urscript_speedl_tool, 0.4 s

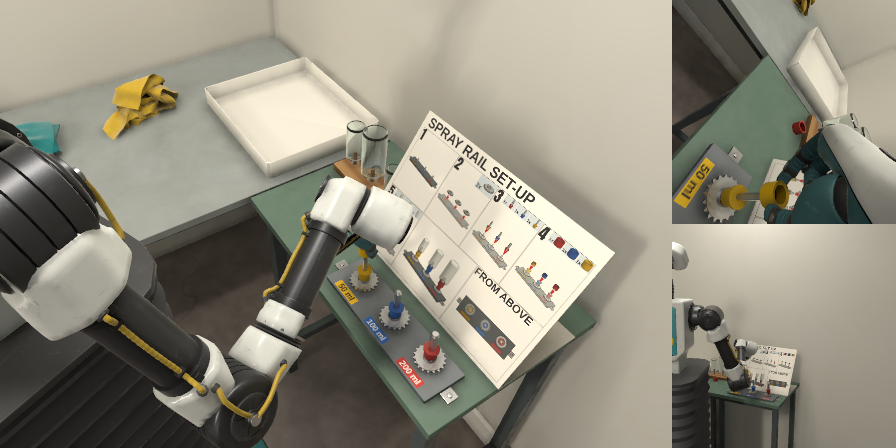R 55 728 638, 27 95 17, -52 -1 86, 11, tips 15 29 124, 15 64 125, 6 45 62, -10 43 56, -22 42 51. Base. Camera 1631, 0 72 69, 100 0 0

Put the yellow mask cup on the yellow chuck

speedl(in_tool([0.020, -0.002, 0.057, 0.00, 0.00, 0.00]), a=5)
rq_move(255)
set_thumb([0.000, 0.000, 0.000])
set_index([0.000, 0.000, 0.000])
set_middle([0.000, 0.000, 0.000])
set_ring([0.000, 0.000, 0.000])
set_little([0.000, 0.000, 0.000])
set_base([0.000, 0.000, 0.000])
